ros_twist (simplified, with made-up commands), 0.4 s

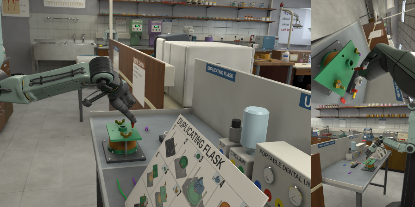R 356 -333 132, 34 -48 -81, 85 53 5, 0, tips 20 43 148, 22 70 150, 8 54 76, -13 51 67. Base. Camera -638 -717 465, 93 28 -25, 29 -96 3

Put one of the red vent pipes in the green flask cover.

twist: {linear: {x: 0.001, y: -0.012, z: -0.013}, angular: {x: 0.38, y: 0.21, z: 0.00}}
gripper: {position: 0.000}
thumb: {thumb_x: 0.000, thumb_y: 0.000, thumb_z: 0.000}
index: {index_x: 0.000, index_y: 0.000, index_z: 0.000}
middle: {middle_x: 0.000, middle_y: 0.000, middle_z: 0.000}
ring: {ring_x: 0.000, ring_y: 0.000, ring_z: 0.000}
cmd_vel: {linear: {x: 0.000, y: 0.000}, angular: {z: 0.000}}
